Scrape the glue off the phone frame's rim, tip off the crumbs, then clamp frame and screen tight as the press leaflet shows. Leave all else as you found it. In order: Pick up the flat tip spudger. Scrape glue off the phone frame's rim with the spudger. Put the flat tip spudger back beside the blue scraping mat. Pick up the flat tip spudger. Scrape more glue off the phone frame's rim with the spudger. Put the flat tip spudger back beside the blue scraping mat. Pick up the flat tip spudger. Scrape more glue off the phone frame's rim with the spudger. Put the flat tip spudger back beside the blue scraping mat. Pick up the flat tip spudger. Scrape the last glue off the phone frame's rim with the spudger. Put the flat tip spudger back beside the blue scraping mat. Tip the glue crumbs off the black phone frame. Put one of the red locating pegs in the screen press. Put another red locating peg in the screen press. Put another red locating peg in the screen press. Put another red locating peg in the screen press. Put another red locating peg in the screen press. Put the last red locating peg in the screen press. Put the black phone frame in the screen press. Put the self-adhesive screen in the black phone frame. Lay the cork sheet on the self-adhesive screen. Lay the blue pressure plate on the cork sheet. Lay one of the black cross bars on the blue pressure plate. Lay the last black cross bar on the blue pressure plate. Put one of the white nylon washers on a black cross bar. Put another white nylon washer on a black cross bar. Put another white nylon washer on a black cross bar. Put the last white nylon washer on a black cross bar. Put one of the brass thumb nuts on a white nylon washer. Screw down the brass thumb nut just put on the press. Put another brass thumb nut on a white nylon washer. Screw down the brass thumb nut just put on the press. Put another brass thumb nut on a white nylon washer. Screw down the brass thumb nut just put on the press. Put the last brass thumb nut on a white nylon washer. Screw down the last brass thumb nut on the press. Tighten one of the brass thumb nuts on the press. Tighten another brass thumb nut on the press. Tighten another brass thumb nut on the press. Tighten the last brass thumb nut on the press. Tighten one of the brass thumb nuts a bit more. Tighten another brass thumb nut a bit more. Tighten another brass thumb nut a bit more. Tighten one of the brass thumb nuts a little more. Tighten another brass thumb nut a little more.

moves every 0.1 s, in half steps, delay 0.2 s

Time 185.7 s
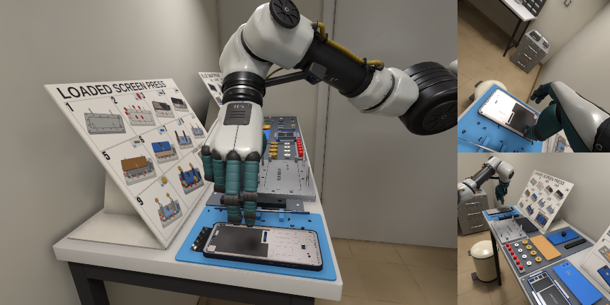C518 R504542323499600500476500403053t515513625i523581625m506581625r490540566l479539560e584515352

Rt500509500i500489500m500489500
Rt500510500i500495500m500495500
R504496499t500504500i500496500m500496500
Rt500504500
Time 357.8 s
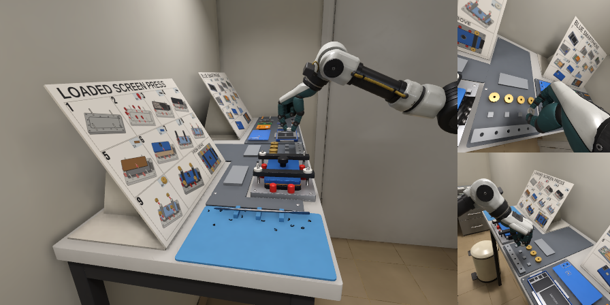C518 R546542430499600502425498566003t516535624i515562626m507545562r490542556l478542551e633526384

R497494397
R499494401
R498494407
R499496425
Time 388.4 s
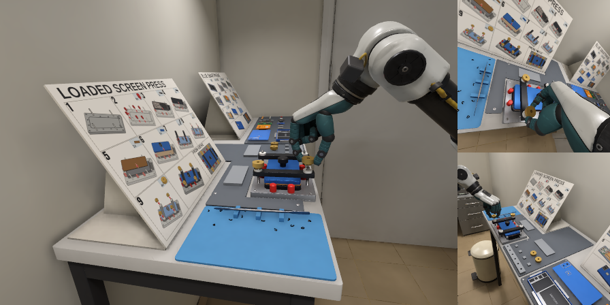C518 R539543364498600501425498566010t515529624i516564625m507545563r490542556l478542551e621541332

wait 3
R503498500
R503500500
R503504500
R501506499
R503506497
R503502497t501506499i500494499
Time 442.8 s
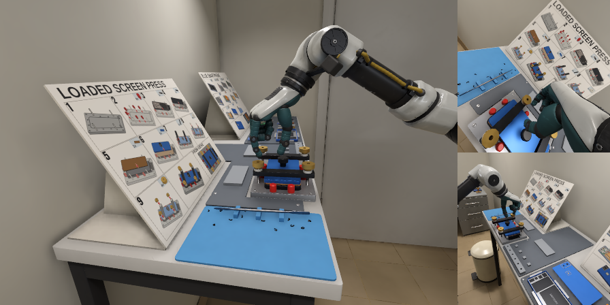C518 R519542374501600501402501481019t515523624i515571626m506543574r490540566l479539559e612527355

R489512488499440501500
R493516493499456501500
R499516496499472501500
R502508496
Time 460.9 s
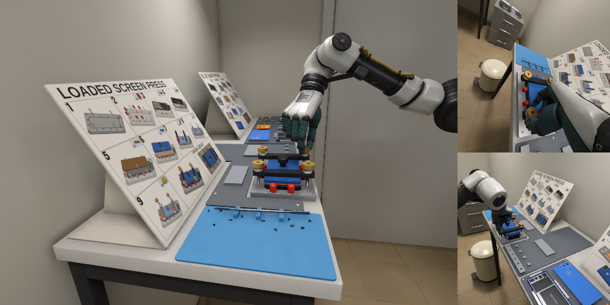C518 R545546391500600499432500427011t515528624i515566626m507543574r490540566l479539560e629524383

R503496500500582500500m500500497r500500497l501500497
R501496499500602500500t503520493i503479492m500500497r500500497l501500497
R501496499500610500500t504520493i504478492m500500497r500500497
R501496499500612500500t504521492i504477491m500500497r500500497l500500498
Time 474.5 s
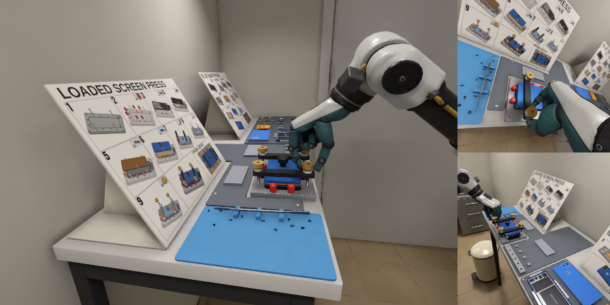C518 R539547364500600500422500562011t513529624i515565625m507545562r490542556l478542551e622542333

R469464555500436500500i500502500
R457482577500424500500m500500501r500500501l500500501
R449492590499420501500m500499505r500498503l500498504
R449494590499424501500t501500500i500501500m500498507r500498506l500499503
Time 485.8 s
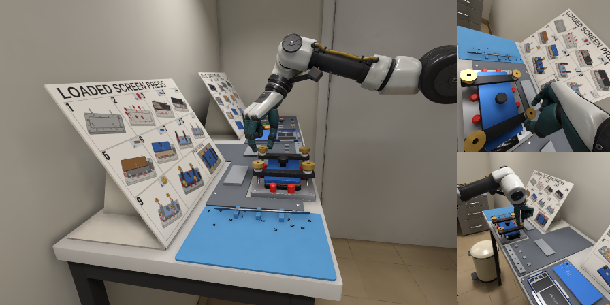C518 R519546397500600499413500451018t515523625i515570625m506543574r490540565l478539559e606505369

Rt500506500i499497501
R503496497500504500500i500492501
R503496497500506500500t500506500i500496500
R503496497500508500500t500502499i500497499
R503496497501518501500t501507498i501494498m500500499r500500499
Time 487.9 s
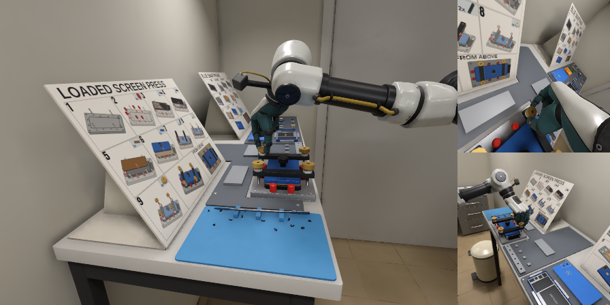C518 R519546397500600500472500596009t511530624i517564625m507545563r490541557l478541551e602515347

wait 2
Rt510521493i502479493r500501500
Rt511521493
hold
Rt511520493i502481493
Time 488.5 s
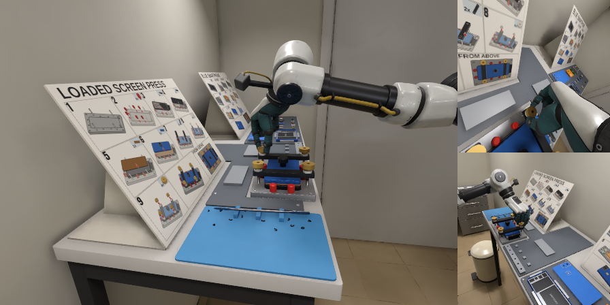C518 R519546397500600500468499595009t513531624i516564625m507545563r490542556l478542551e602516347

Rt511519494i502483494
R503496497500500500500t508513497i502488497
R503496497500498500500t502503499i501497499
R503496497500496500500t500499500i500501500
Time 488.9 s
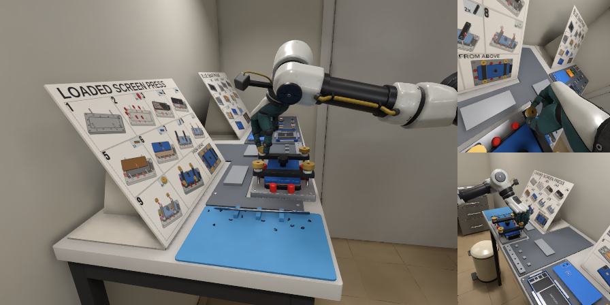C518 R519546397499600500468499595009t513530624i515564625m507545563r490543556l478542551e602516347

R503496497500494500500t500496500i500503500
R504488499500492500500t500499500i500501500
R504462499500492500500t500497500i500502500
R506436497501488501500t501492500i500507500m500499502r500499502l500499501
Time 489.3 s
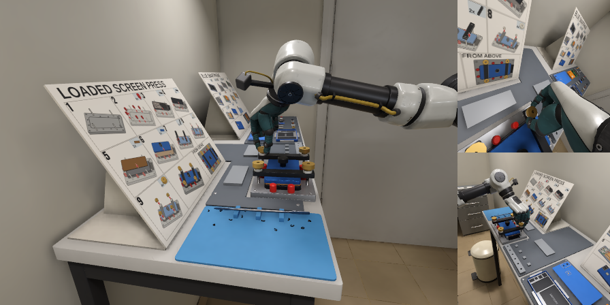C518 R519546397499600500464500593012t513528624i515567625m507545563r490543556l478542551e603517347

R507424493501478501500t502483500i500516500m500499506l501498503
R515430481500470500500t502493500i500506500r500498506l501498506
R534442455499468499500t501486500i499513500m500500506r500499504l500500504
R552454430499470499500t501494500i500505500m499500506l500499503
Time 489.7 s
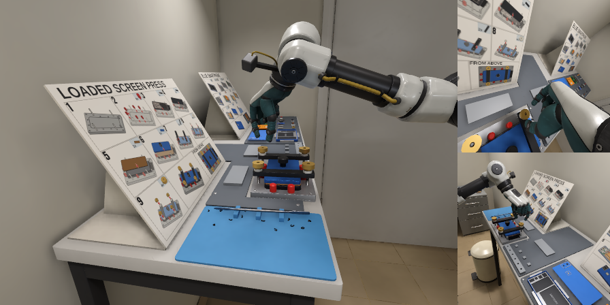C518 R520536396499600501455499589024t514520624i516575626m507544565r490542558l478541552e603516349

R562462416500472500500t501487500i500512500r500500502l500500502
R565466414500474500500t500495500i500505500m500500503
R560472418499478499500t500491500i500509500r500500502l501500502
R554474429500482497500t500493500i500507500m500500501r500500502
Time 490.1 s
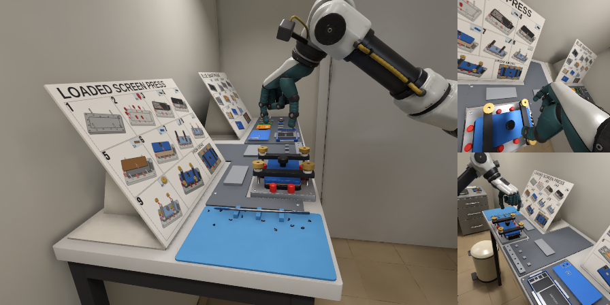C518 R529526384499600500437499577042t515508624i515586626m506543573r490541562l478539557e607524346

R542480442500486497500r500500502
R529484460499490499500r500500502l500500501
R515490478
hold
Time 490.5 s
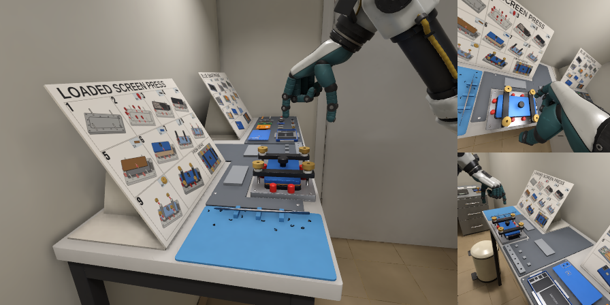C518 R540521370499600501427499568057t515498624i515596626m506543574r490541565l479539559e610531338

hold
hold
hold
hold
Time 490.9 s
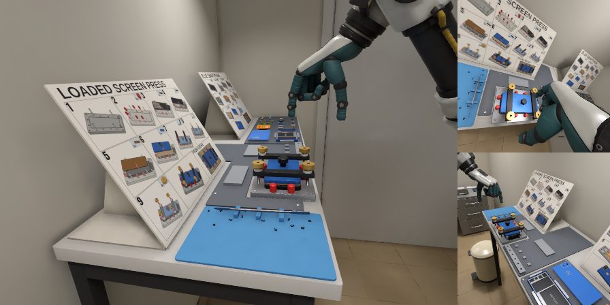C518 R541521367500600500425500566057t515497624i515596626m506543574r490541566l478539560e611531336

R501498499
hold
hold
hold
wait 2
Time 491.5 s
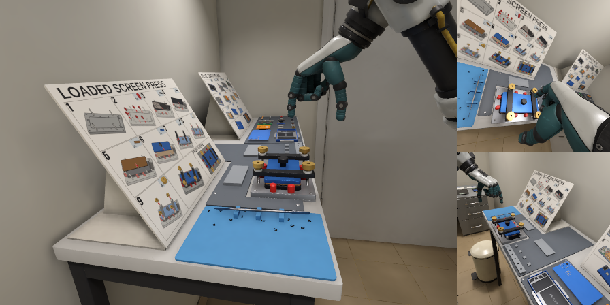C518 R541521367500600500425500566057t515497624i515596626m506543574r490541566l478539560e611531336

hold
hold
hold
hold
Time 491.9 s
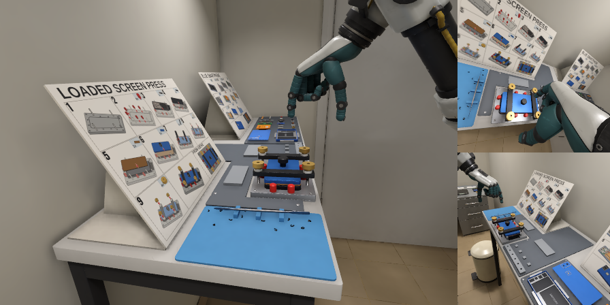C518 R541521367500600500425500566057t515497624i515596626m506543574r490541566l478539560e611531336

hold
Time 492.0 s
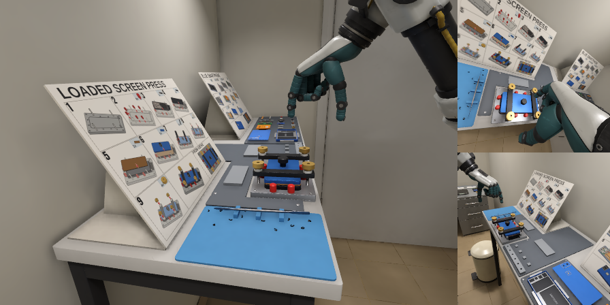C518 R541521367500600500425500566057t515497624i515596626m506543574r490541566l478539560e611531336

hold
hold
hold
hold
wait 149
done
